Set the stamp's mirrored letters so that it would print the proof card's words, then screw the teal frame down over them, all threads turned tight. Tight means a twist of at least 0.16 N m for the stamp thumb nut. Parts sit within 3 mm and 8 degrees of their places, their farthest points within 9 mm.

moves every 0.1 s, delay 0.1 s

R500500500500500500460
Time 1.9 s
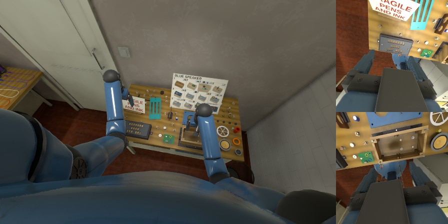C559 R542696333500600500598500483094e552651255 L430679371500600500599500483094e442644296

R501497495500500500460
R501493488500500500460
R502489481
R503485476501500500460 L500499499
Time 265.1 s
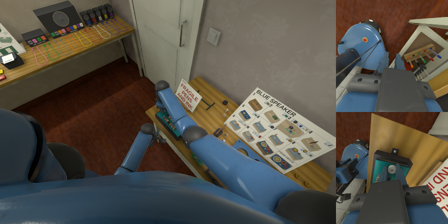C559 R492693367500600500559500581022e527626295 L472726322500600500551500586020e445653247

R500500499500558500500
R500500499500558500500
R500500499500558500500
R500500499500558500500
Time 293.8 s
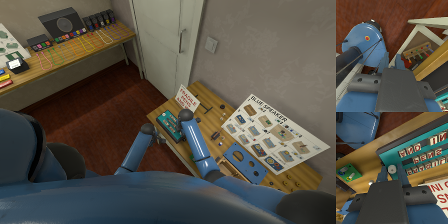C559 R522706332500600500437500578030e548651257 L472726322500600500551500586020e445653247

R500500500500442500487
R500500500500442500500
R500500500500446500500
R500500500500466500500
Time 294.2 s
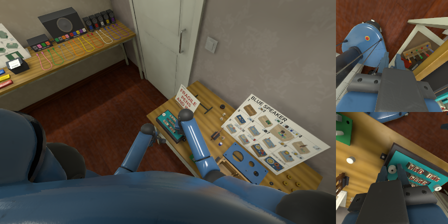C559 R522706332500600500400500502022e548651257 L472726322500600500551500586020e445653247

R500499500501492500500
R500500500501523500500
R500500500500547500500
R500500500500557500500
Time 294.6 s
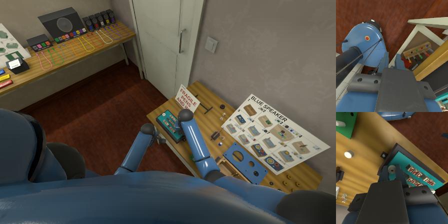C559 R522707332500600500404500528022e548651257 L472726322500600500551500586020e445653248

R500500500500559500500
R500500500500558500500
R500500500500558500500
R500500500500558500500
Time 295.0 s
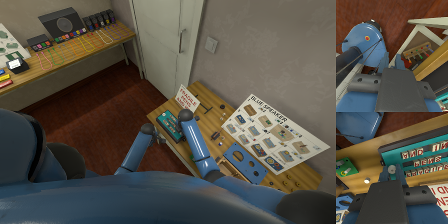C559 R522707332500600500462500593022e548651257 L472726322500600500551500586020e445653247

R500500500500558500500
R500500500500558500500
R500500499500558500500
R500500499500558500500
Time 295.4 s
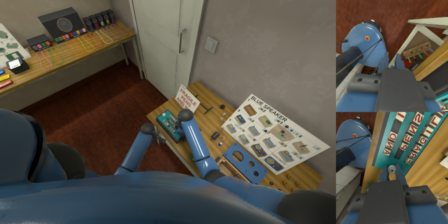C559 R522707332500600500539500592022e548651257 L472726322500600500551500586020e445653247

R500500499500559500500
R500500499500558500500
R500499499500558500500
R500499499500558500500
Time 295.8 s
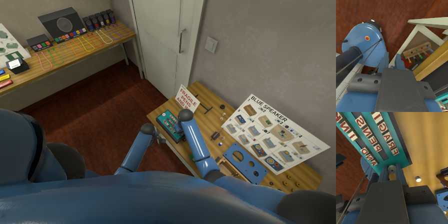C559 R522707332500600500596500528022e548651257 L472726321500600500551500586020e445653247

R500500499500558500500
R500500500500559500500
R500500500500558500500
R500500500500558500500
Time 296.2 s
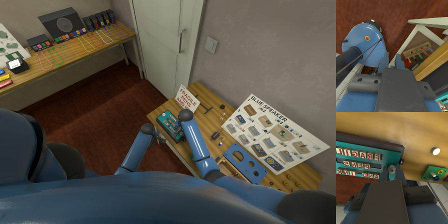C559 R522707332500600500575500433022e548651257 L472726322500600500551500586020e445653248

R500499500500558500500
R500499500500558500500
R500500500500558500500
R500500500500559500500
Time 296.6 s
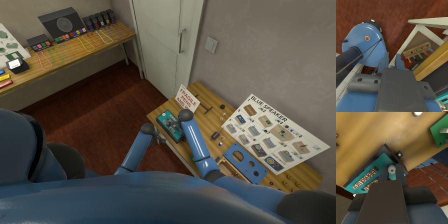C559 R522707332500600500495500400022e548651257 L472726321500600500551500586020e445653247

R500500500500559500500
R500500500500558500500
R500499500500554500510
R500499500500533500508
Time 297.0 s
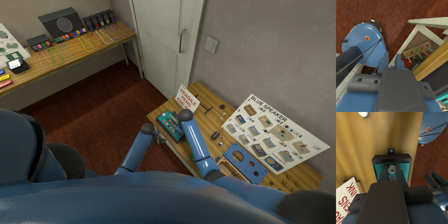C559 R522707332500600500420500440022e548651257 L472726322500600500551500586020e445653248

R500499500500511500500
hold
hold
hold
hold
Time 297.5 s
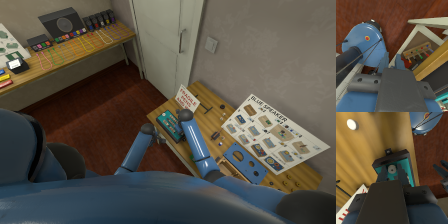C559 R522706332500600500415500448030e548651257 L472726322500600500551500586020e445653248

hold
R500500500500475500500
R500501500500450500500
R500500500500443500500
R500500499500442500500
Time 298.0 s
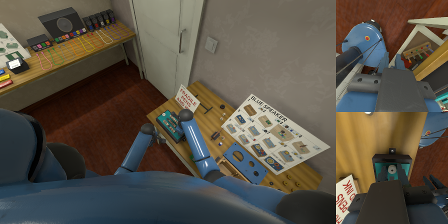C559 R522707332500600500459500409030e548651257 L472726322500600500551500586020e445653248

R500500500500442500500
R500500500500442500500
R500499500500442500500
R500500499499442500500
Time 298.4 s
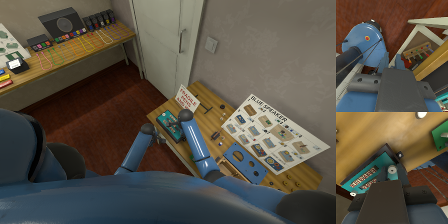C559 R522707332500600500535500406030e548651257 L472726322500600500551500586020e445653247

R500500500499442500500
R500500500500441500500
R500500500500441500500
R500499500500442500500
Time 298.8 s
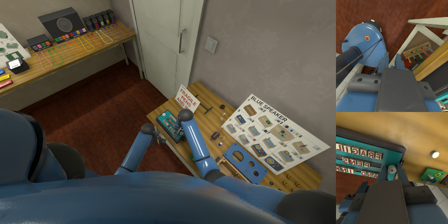C559 R522707332500600500595500469030e548651257 L472726322500600500551500586020e445653247

R500499500500442500500
R500500500500442500500
R500500500500442500500
R500500500500442500500
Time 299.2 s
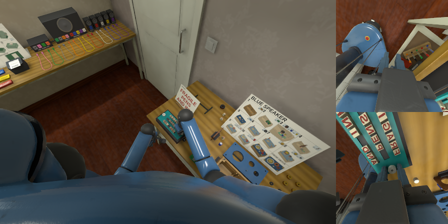C559 R522707332500600500584500555030e548651257 L472726322500600500551500586020e445653248

R500500500500442500500
R500500499500442500500
R500500499500442500500
R500499500500442500500
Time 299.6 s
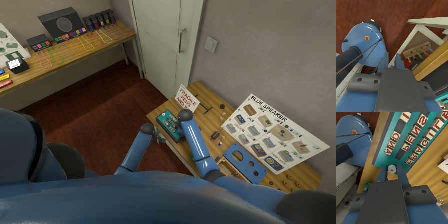C559 R522707332500600500499500600030e548651257 L472726322500600500551500586020e445653247

R500499500500442500500
R500500500500442500500
R500500500500442500500
R500500500500442500488
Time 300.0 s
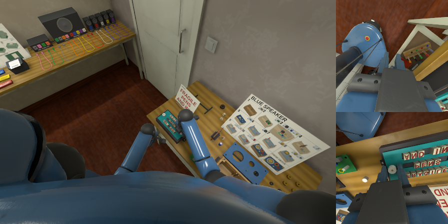C559 R522707332500600500421500562030e548651257 L472726322500600500551500586020e445653247

R500500500500442500500
R500500500500446500500
R500499500500466500500
R500499500500492500500
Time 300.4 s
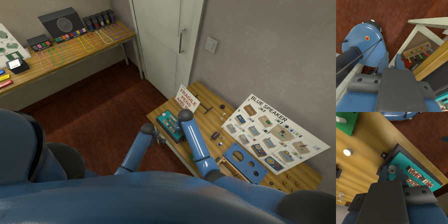C559 R522707332500600500400500493022e548651257 L472726322500600500551500586020e445653248

R500499500500523500500
R500500500500547500495
R500500500500557500500
R500500500500558500500
